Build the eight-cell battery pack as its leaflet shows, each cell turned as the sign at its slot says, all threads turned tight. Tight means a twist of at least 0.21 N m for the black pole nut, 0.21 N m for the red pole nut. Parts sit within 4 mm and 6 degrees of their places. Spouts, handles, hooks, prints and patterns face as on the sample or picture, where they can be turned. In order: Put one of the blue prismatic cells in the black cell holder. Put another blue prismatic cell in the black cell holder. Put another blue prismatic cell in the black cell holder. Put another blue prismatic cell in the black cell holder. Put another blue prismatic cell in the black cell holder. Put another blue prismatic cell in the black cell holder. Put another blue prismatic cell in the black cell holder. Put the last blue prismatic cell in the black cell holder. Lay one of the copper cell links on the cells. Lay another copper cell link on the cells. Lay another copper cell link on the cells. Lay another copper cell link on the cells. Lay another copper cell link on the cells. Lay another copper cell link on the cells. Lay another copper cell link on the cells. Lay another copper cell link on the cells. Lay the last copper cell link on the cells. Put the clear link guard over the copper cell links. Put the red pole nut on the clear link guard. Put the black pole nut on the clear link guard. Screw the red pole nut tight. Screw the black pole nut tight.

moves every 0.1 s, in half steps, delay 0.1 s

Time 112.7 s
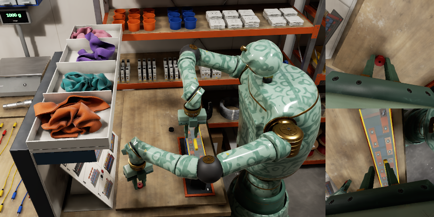C538 R527725498502600499600498507029e528668569 L473764459500600499589500545025e536698426

R415478599 L520456520
R415486601 L542442544
R413492601 L563438565
R411496601 L577438579
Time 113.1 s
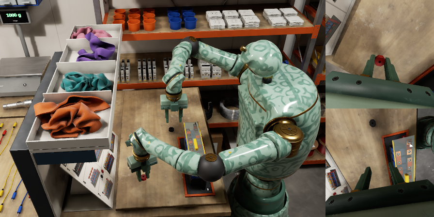C538 R508721518502600499600498507046e529666586 L478754465500600499589501545025e537694424

R411500601 L583440587
R413502601 L587442591500502498500
R413504601 L587444591
R411508601 L587446591
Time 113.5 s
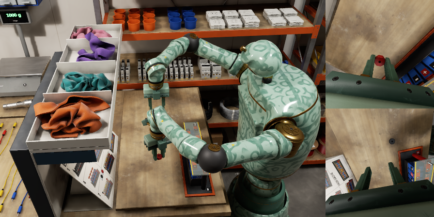C538 R489721538502600498600498507046e531667597 L495742483499600499589501545025e537684424

R415512595 L587450591
R421514589 L589452593
R437516573 L591454595
R456518548 L591456595500502498500
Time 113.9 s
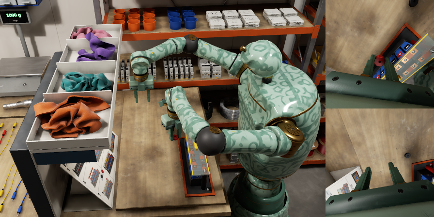C538 R472724557502600498600498507046e531670600 L512732502500600499589501545025e537673433

R476514526 L587462591
L583470585
L569484571
L548500550
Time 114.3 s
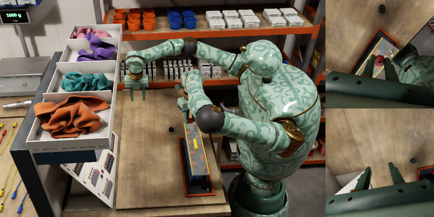C538 R467726562502600498600499507046e530672599 L529725520500600499590501544025e537663448

L526508528
L510506510
hold
hold
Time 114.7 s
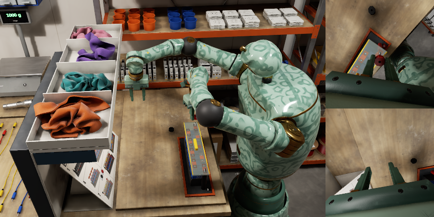C538 R467726562501600499600499507046e530672599 L534726525500600499590500544025e537662454

L502512500502500500500
L502526500
L500528500
L500520500
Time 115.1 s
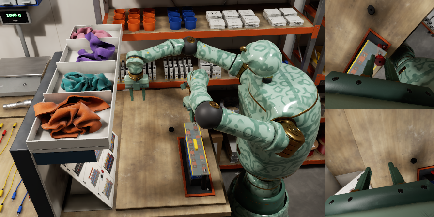C538 R467726562501600499600499507046e530672599 L534730525500600500590499544025e536663454

L502514500
L502512500
L502510500
L502508500
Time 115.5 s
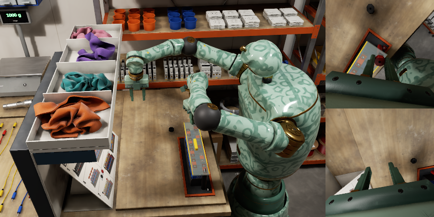C538 R468726562501600499600499507046e530672599 L534733526500600500590500544025e535666454

hold
L500502500
hold
hold
L500500500
hold
hold
R500498500
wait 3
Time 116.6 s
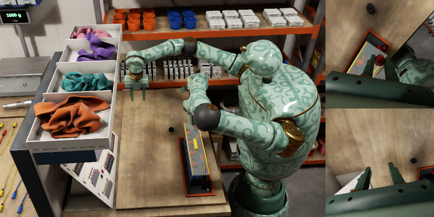C538 R467726562501600499600499507046e530672599 L534733525500600500590500544025e535666454

hold
L500500500500500500515
hold
hold
hold
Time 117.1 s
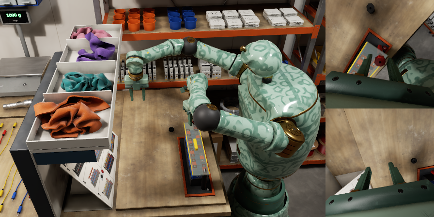C538 R467726562501600499600499507046e530672599 L534734525500600500590500544040e535666454

hold
L502498500
L502492500
L500476500500502500500
L494462506500506500500
L476462520500512500500
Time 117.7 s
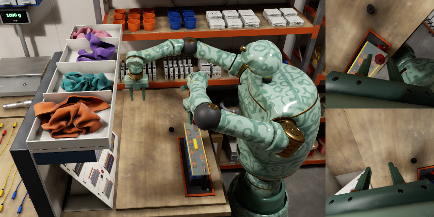C538 R467726562501600499600499507046e530672599 L534730526500600500590499543040e536665454

L454476536500520500506
L432510553500532500500
L421542563500540502500
L421566563500544502500
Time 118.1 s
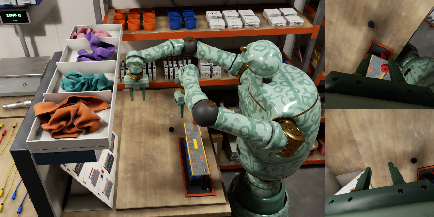C538 R467726562501600499600499507046e530672599 L523729534501600500596499526046e535667461

L428580557500542502500
L442586546502534502500
L458584534502524502500
L476566518502514504500
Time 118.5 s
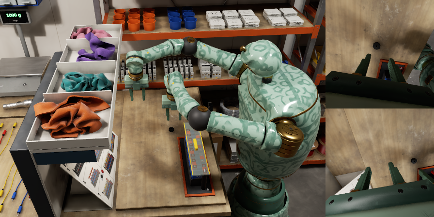C538 R467726562501600499600499507046e530672599 L509745545501600499600499500046e533685476

L490546508500508504500
L496522502
hold
L500500500
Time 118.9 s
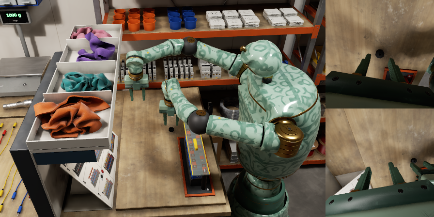C538 R467726562501600499600499507046e530672599 L507753546500600499600500494046e533693480

hold
L502504500
L502524500
L502544500500498500500
L502546500
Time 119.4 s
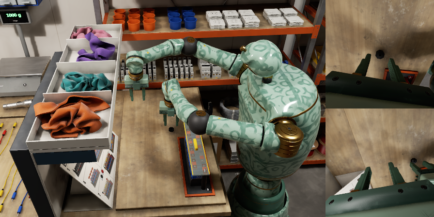C538 R467726562501600499600499507046e530672599 L507755546500600499600500494046e533694480

L502536500
L502520500
hold
L500500500
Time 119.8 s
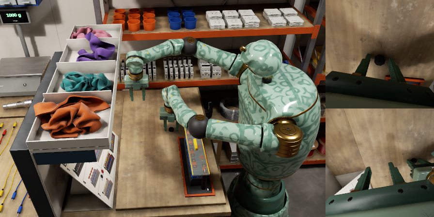C538 R467726562501600499600499507046e530672599 L507763546500600499600500495046e534699480

L500500500500500500473
hold
L502500500
hold
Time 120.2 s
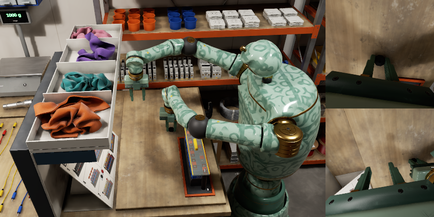C538 R467726562501600499600499507046e530672599 L507763546500600499600500495025e534699480

hold
L502500500500500500492
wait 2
L500484494500498500500
L496466484500494500500
L488446458500480500500
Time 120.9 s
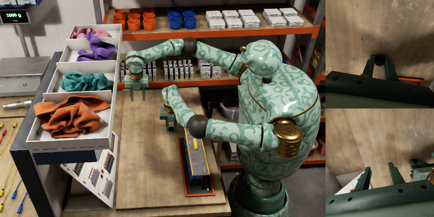C538 R467726562501600498600499507046e530672599 L507762546500600499600500496025e533699480

L487434432500466498500
L495430408500452498500
R504498498500498502494 L507430394500440500500
R520496490500490502500 L517432386500430500500
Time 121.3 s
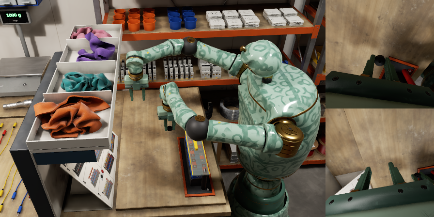C538 R467726562501600498600499507046e530672599 L505749531500600500597500523025e531689467

R540494478500478500500 L525438384500424498500
R566492463500458500500 L533444386500420496500e531422394
R584490453500440500500 L537450388498420496500
R590488451500430500500 L541454390498418498500
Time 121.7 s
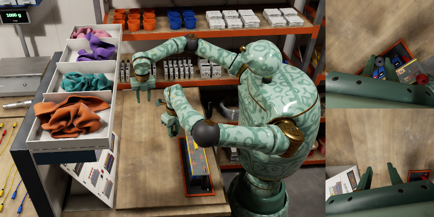C538 R477725557500600499596500529040e532670603 L510736507500600501571500570025e534674443

R588490451500426498500 L543458390498418498500
R584492453500426498500 L547464388500418498500
R582492455500424498500 L551468388500418498500
R580492457500424498500 L559472387498420498500
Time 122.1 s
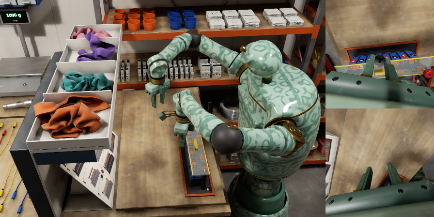C538 R495723547500600499569500573040e535667608 L519728485500600501521499598025e546661422

R578492457500424498500 L565478389498424498500
R578492455500424500500 L567490397498432498500
R580494453500424500500 L563500411500444498500e583514423
R584496453500426498500 L551504436500462498500e559530439
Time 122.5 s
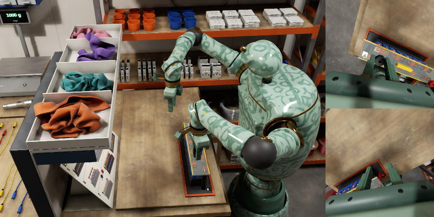C538 R511722538500600500520500598040e536664607 L532725463500600500470500596025e565656403

R586496453500428498500 L538508460498476498500e538526460
R586500453500434498500 L520506480
R580504457500442498500
R560508467500460498500
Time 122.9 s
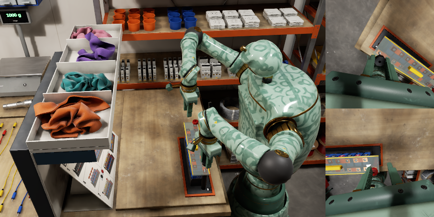C538 R529722529500600500471500596040e535661602 L538726456501600500457500590025e574661394

R538512480500478498500
R520508490500490500500
hold
R502500500
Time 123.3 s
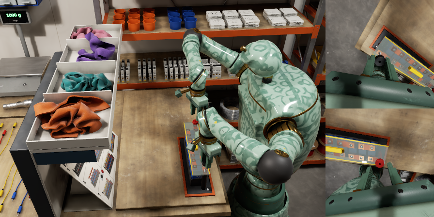C538 R536724525500600501456500590040e534661597 L538726456501600500457501590025e574661394

hold
hold
hold
R500522500 L502512500500498500500
R500544500498500498500 L502526500
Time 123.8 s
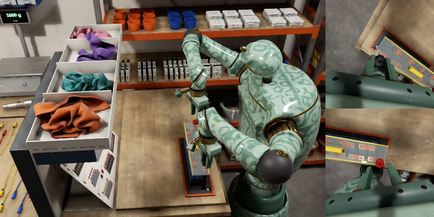C538 R536724525500600500456500590040e534661597 L538726456501600500457500590025e574661394

R500548500 L500528500
R500536500 L500520500
R502520502 L502514502
R502508500500500500480 L502512500
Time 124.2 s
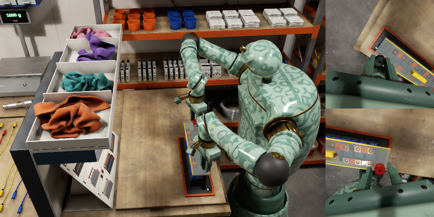C538 R535733525502600500456501590040e532666597 L538732456501600500456501590025e573663394

R500502500 L502510500
L500508500
hold
L502502500
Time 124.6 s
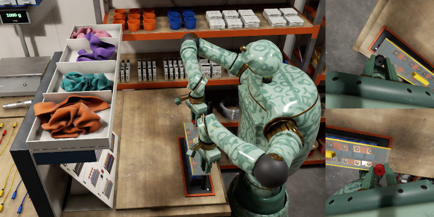C538 R536733525501600500456501590025e531667597 L538733456501600500456501590025e572664394

R500502500500500500492 L502502500502500500500
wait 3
R500502500500550500500 L502502500500546500500
R500502500502600500500 L502502500500594500500
R500502500502622500500 L502502500502616500500
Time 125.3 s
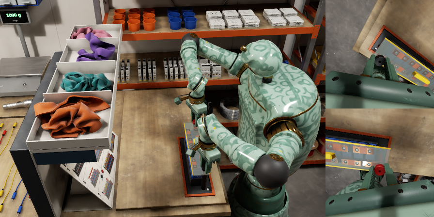C538 R536733525502600499467501594025e531667597 L538733456501600500466500594025e572665393

R500502500502624500500 L502502500502618500500
R500502500502626500500 L502502500502618500500
R500500500502626500500 L502502500502620500500
R500500498502624500500 L502502500502620500500
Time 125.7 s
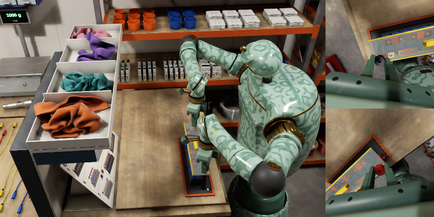C538 R536733526501600500552500586025e530669598 L538734456501600500547500588025e571671392

R500500498502624500500 L502502500502618500500
R500500498500624500500 L502502500502618500500
R500500498500624500500 L502502500502620500500
R500500498502624500500 L502502500500620500500
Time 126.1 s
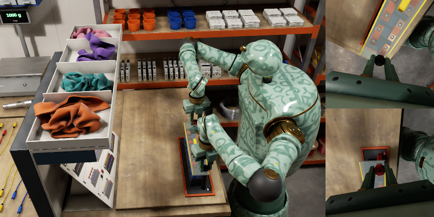C538 R536733526501600500599499513025e529673598 L538734456501600500597499524025e569677391

R500500498500624500500 L502502500500618500500
R500500498500624500500 L502502500502618500500
R500500498500624500500 L502502500502618500500e498518498
R500500498500624500500 L502502500500620500500
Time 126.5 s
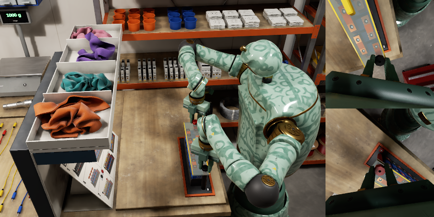C538 R536733526501600500573499432025e528676598 L538734456501600500582499443025e568682390

R500500498502624500500 L502500500500620500500
R500500498502624500500 L502500500502620500500
R500500498500626500500 L502500500502618500500
R500500498500624500500 L502500500502618500500
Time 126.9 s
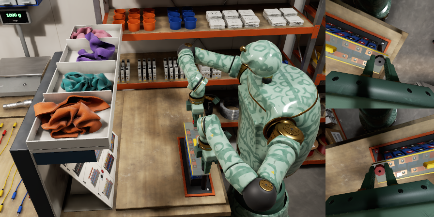C538 R536733526501600500493500400025e527681598 L538734456501600500512500401025e567686390

R500500500502624500500 L502500500502618500500
R500500500502624500500 L502500500502618500500
R500500500502624500500 L502500500502616500500
R500500500502624500500 L502500500502616500500
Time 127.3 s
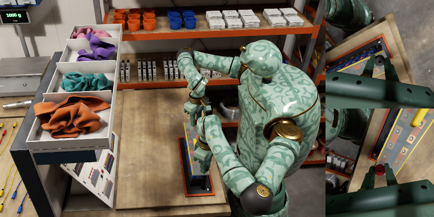C538 R536733525501600499418500443025e526687597 L538734456501600500433500426025e566692390

R500500500502616500500 L502500500502610500500
R502500500500574500500 L502500500502570500500
R502500500500528500500 L502500500502526500500
hold
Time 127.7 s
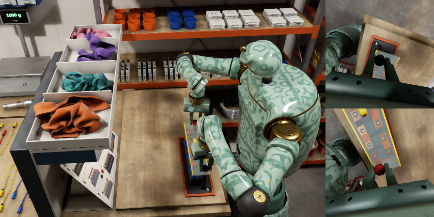C538 R535733525501600500401501515025e525692596 L538734456501600500401501487025e565697391

hold
R502500500500494498511 L502500500500494500511
R502500500500480498500 L500500500500480500500
R500500500500442500500 L502500500500440500500
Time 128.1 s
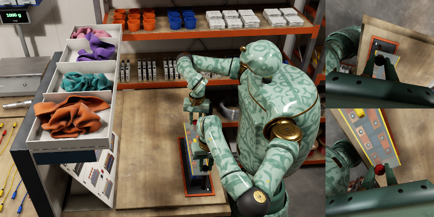C538 R536734525501600500401501515036e525692596 L538734456501600500401501488025e565697391

R500498500500402502500 L500500500500400500500
R500498500500382500500 L502500500500380500500
R502498500498378500500 L502500500500376500500
R502500500498378500500 L500500500500376500500
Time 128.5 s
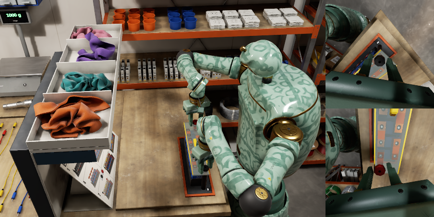C538 R535734525501600500410501457036e526687597 L539734456501600500426501433036e566693390

R502500500500378500500 L500502502500376500500
R500498500500378500500 L500502500500376500500
R500498500498378500500 L502500500500376500500
R500498500498378500500 L502500500500376500500
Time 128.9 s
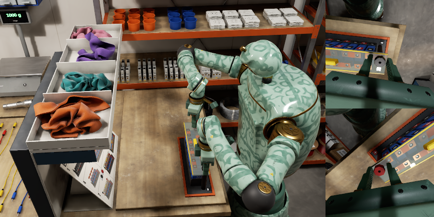C538 R536734525501600500475500403036e527681597 L538735456501600500505500400036e567687390

R500498502500378500500 L502500502500376500500
R500498500500378500500 L500500500500376500500
R502500500500378500500 L500498500500376498500
R502500500498378500500 L500498500500376498500
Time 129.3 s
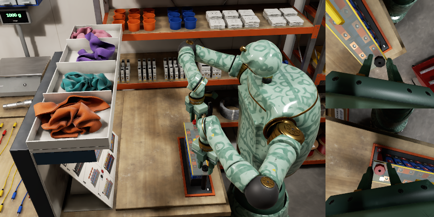C538 R535734525501600500559499419036e528676598 L538735456500600500581500442036e568682390

R502500502498378500500 L502498500500374500500
R500498500498378500500 L502500500500376500500
R500498500500378500500 L502500500500376500500
R500498500500378500500 L500500500500376498500
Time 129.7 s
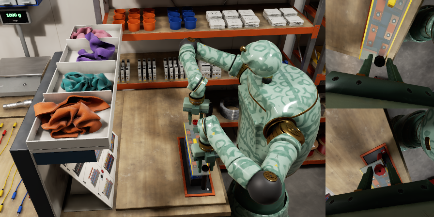C538 R536734525501600500600499494036e529673598 L539735456501600501596499527036e570677390

R500500500500378500500 L500498500500376498500
R500498500498378500500 L502498502500376500500
R502498500498378500500 L502498500500380500500
R502498502500378500500 L502498500500408500500e506472508
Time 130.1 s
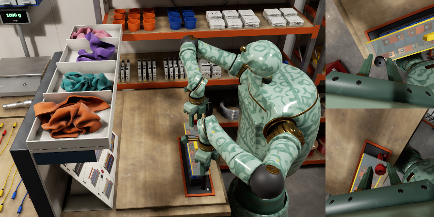C538 R535734525501600500568499573036e530669597 L538735456501600500539499592036e571672391

R500500500500378500500 L500500500500442500500
R500500500500378500500 L500500500500472500500
R500500500500382500500
R502498500500410500500
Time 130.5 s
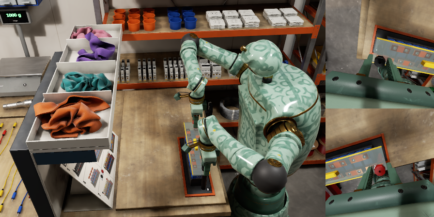C538 R535734525501600500488500599036e531667597 L538735456500600500492500600036e571668392

R502498500500442500483 L502498500500500500483
R502498500500470500500
R500500500500494500500 L502498500500504500500
R500500500500542500500 L502498500500544500500
